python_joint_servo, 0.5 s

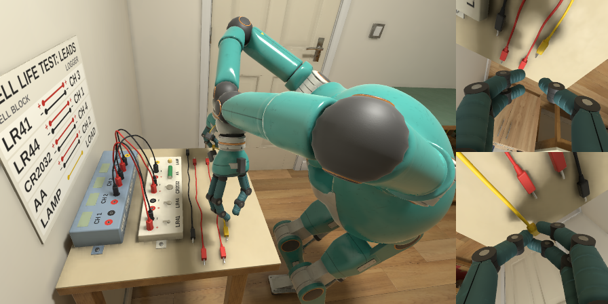R joints 148 64 -114 123 -78 84 -68, 432 -206 53, 3 -37 -93, 85 -48 22, 0, tips 0 -7 144, 12 13 147, -12 0 143. L joints 147 57 -104 114 -71 92 -75, 445 152 94, 0 36 -93, -90 -40 -16, 17, tips 0 18 146, 12 -17 147, -12 -17 146. Torso joints 322. Base. Camera 553 550 526, -18 -82 -55, -98 16 8
right.servo_j([2.590, 1.113, -1.987, 2.152, -1.364, 1.469, -1.187])
right.gripper.move(0.000)
right.move_thumb(0.000, -0.007, 0.144)
right.move_index(0.012, 0.013, 0.147)
right.move_middle(-0.012, 0.000, 0.143)
left.servo_j([2.567, 0.990, -1.811, 1.987, -1.243, 1.603, -1.305])
left.gripper.move(0.017)
left.move_thumb(0.000, 0.018, 0.146)
left.move_index(0.012, -0.017, 0.147)
left.move_middle(-0.012, -0.017, 0.146)
torso.move(0.322)
base.move(0.000, 0.000, 0.000)

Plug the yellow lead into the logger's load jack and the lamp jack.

right.servo_j([2.544, 1.486, -1.905, 2.273, -1.358, 1.175, -1.278])
right.move_thumb(0.000, 0.002, 0.140)
right.move_index(0.012, -0.004, 0.140)
right.move_middle(-0.012, -0.003, 0.142)
left.servo_j([2.559, 0.519, -1.964, 1.724, -1.198, 1.798, -1.210])
left.move_middle(-0.012, -0.017, 0.147)
